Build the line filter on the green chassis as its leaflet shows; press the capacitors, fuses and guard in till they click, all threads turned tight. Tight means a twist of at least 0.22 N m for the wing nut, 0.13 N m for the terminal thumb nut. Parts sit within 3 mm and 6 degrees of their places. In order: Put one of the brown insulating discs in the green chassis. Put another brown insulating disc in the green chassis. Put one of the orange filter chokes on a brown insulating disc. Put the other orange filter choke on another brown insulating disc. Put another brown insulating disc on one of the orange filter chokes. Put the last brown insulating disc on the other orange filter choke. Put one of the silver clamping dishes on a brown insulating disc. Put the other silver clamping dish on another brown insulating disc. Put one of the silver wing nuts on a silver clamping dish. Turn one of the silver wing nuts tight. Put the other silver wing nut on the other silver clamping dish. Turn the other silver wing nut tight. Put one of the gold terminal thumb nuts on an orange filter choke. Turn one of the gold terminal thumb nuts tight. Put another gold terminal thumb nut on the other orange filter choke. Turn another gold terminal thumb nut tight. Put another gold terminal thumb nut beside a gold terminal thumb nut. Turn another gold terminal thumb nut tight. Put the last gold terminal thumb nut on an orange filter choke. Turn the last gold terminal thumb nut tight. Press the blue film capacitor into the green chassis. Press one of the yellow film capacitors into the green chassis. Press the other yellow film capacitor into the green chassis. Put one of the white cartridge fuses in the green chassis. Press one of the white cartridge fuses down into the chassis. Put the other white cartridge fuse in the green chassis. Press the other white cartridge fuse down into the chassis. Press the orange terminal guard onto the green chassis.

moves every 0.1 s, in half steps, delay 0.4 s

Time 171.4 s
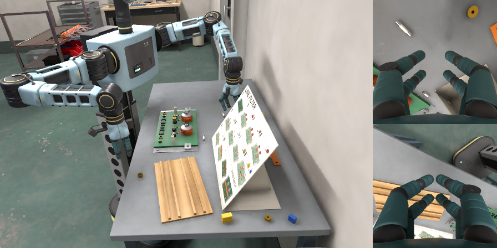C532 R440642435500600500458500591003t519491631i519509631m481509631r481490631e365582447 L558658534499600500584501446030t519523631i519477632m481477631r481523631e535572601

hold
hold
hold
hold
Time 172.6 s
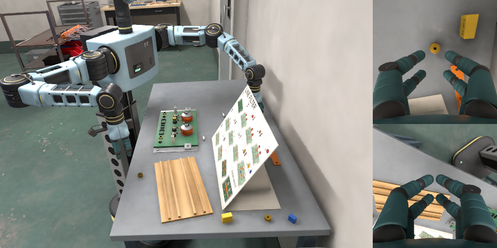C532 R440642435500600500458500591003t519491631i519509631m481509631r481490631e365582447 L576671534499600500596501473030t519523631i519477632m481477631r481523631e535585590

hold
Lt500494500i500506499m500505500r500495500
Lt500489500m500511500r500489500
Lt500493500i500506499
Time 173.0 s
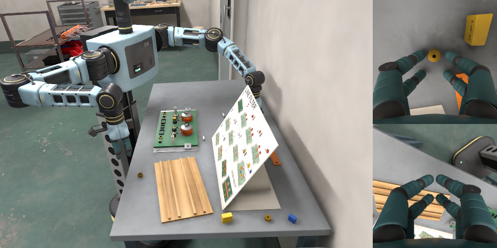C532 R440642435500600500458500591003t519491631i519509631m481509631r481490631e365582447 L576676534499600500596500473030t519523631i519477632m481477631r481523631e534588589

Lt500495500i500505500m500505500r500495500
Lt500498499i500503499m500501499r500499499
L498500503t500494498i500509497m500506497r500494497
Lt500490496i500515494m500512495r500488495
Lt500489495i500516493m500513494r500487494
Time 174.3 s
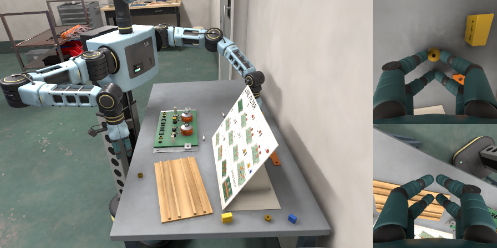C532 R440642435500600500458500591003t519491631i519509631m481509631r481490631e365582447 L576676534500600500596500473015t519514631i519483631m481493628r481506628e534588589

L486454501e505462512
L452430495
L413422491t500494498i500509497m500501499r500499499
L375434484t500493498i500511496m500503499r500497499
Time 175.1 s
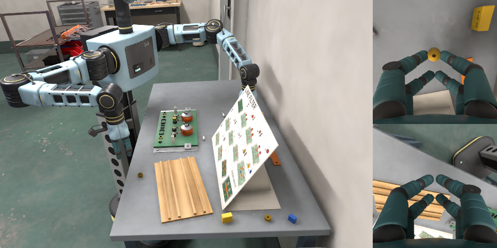C532 R440642435500600500458500591003t519491631i519509631m481509631r481490631e365582447 L564663532501600500596499473015t519514631i519483631m481492628r481507628e535576595

L334486479501540503500t500490496e488468465
L334486479501558503500m500507497r500493497
L334486479501574503500
L336486480501590503500
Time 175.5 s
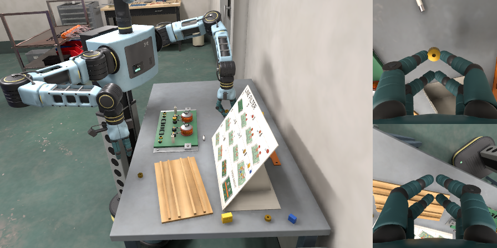C532 R440642435500600500458500591003t519491631i519509631m481509631r481490631e365582447 L537659528501600500594499466014t519513631i519483631m481494628r481506628e534568596

L336486480501604503500
L336488480501614503500
L338494479501616503500e462502406
L364518483499600502500
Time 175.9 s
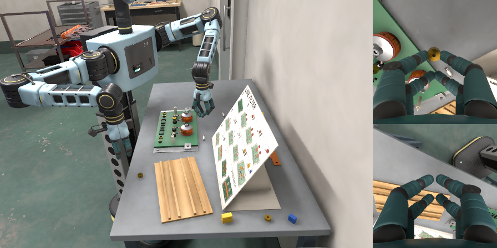C532 R440642435500600500458500591003t519491631i519509631m481509631r481490631e365582447 L509657524501600500574499433014t519513631i519483631m481494628r481506628e531564587

L396544488499576502500
L439554494498546503500
L469548498
L489528503499508502500
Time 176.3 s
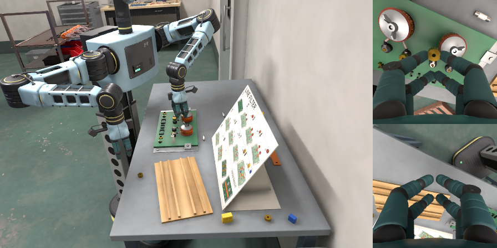C532 R440642435500600500458500591003t519491631i519509631m481509631r481490631e365583447 L483656520501600501519500402014t519513631i519483631m481494628r481506628e525564571

L496512502
Lt500492497i500514494m500505498r500495498
Lt500495498i500509496m500500501r500500501
Lt500496499i500508498m500498501r500502501
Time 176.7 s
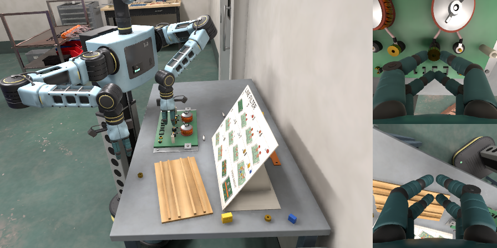C532 R440642435500600500458500591003t519491631i519509631m481509631r481490631e365583447 L475664519500600500499500400014t519513631i519483631m481494628r481506628e522569564

Lm500499500r500501500
L499502502
L499504502i500508497
L497508501
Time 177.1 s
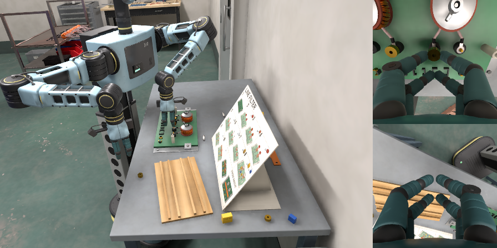C532 R440642435500600500458500591003t519491631i519509631m481509631r481490631e365583447 L475665519500600500498500400015t519514631i519483631m481493629r481507629e522569564

L499508502
L499510502
L501510503
L499508502
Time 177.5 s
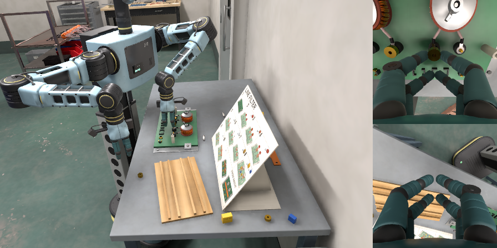C532 R440642435500600500458500591003t519491631i519509631m481509631r481490631e365583447 L475666519500600500498500400015t519514631i519483631m481492628r481508629e522570563

hold
L499502502
Lt500495498i500509497m500501500r500499500
hold
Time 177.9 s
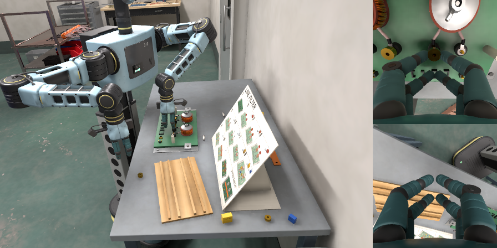C532 R440642435500600500458500591003t519491631i519509631m481509631r481490631e365583447 L475667519500600500498500400016t519514631i519483631m481492628r481508628e522571563

hold
Lt500498499i500504499m500499500r500501500
Lt500500501i500501500m500499500r500501500
Lt500502500i500498500m500498500r500502500
Lt500504500i500496500m500496500r500504500
Lt500505499i500496499m500495500r500505500
Li500497500
Lt500502500i500501500m500494501r500506501
Lm500494502r500506502
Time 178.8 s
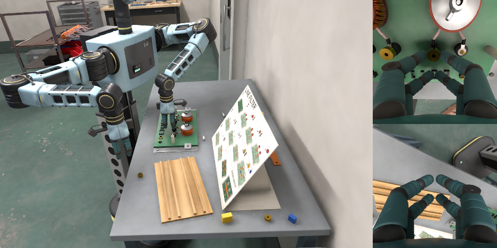C532 R440642435500600500458500591003t519491631i519509631m481509631r481490631e365583447 L475668519500600500498500400019t519516631i519481631m481491629r481509629e522571563

L488500505m500495502r500506502
L469502505m500496501
L462502506t500497500i500504499m500502500r500498500
Lt500488495i500519493m500517493r500482493
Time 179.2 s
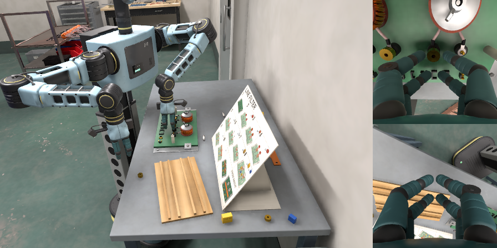C532 R440642435500600500458500591003t519491631i519509631m481509631r481490631e365583447 L475668519500600500498500400025t519520631i519478631m481485629r481515629e522571563

Lt500495498i500507498m500506498r500494498
Lt500487495i500520491m500519491r500480491
Lt500501501i500500501m500499501r500500501
Lt500494498i500511496m500511496r500489496
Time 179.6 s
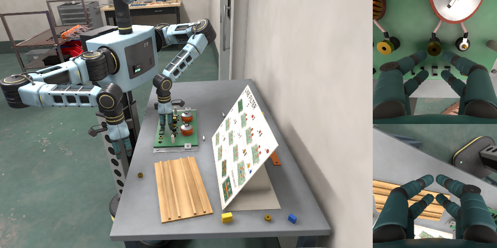C532 R440642435500600500458500591003t519491631i519509631m481509631r481490631e365583447 L470668519500600500498500400020t519518631i519482631m481483630r481517630e520572560

L498500499t500507503i500489505m500491504r500510504
L497498489t500506503m500491504
L521498484
L559500486
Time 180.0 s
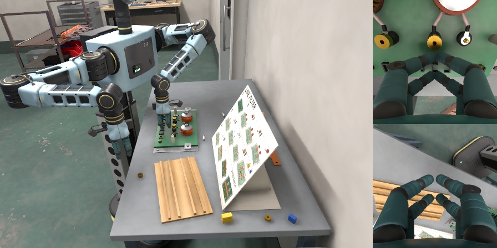C532 R440642435500600500458500591003t519491631i519509631m481509631r481490631e365583447 L470668519500600500498500400000t519510628i519495627m481493627r481506627e520572560

L576500505
L564500526
L512500535i500509498
L448500530i500504499e484492479
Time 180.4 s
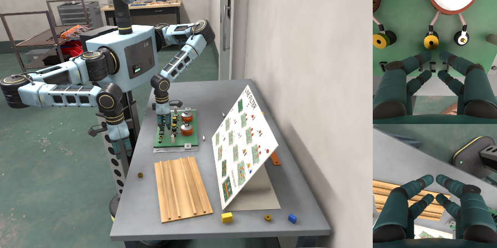C532 R440642435500600500458500591003t519491631i519509631m481509631r481490631e365583447 L471668517500600500498500400014t519515631i519486631m481485631r481515630e521572561

L422498507
L435498480
L487500471t499493498
L552500475
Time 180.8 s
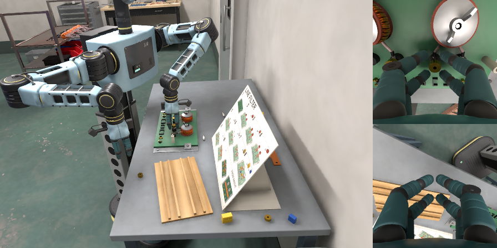C532 R441642435500600500458500591003t519491631i519509631m481509631r481490631e365583447 L479668521500600500499500400016t519515631i519484631m481485631r481516631e523571565

L577500499t500499500
L564500526
L510500534i500509498
L446500529t500501500i500503499
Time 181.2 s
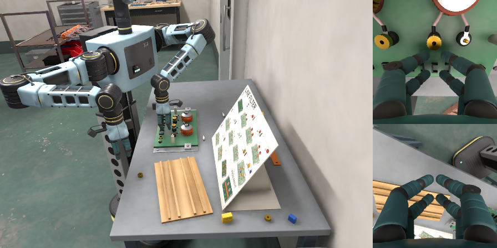C532 R440642435500600500458500591003t519491631i519509631m481509631r481490631e365583447 L471668518501600500498500400015t519515631i519485631m481484631r481516631e520572561

L421498505
L435498480
L488498472t499494498
L554498476t500498500
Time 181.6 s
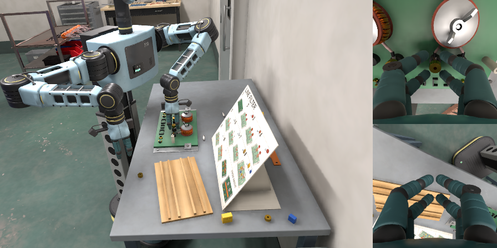C532 R441642435500600500458499591003t519491631i519509631m481509631r481490631e365583447 L479668521500600500499500400015t519515631i519484631m481484631r481516631e523571565

L579500500
L564500526e525486540
L510500534i500509498
L446500529i500503499
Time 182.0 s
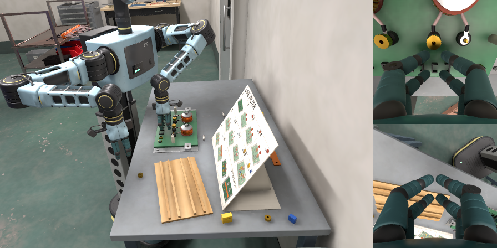C532 R440642435500600500458500591003t519491631i519509631m481509631r481490631e365583447 L471668518501600500498500400015t519516631i519485631m481484631r481516631e521572561

L420498506i500501500
L435498480
L488500472t499493498
L554500476t499498499
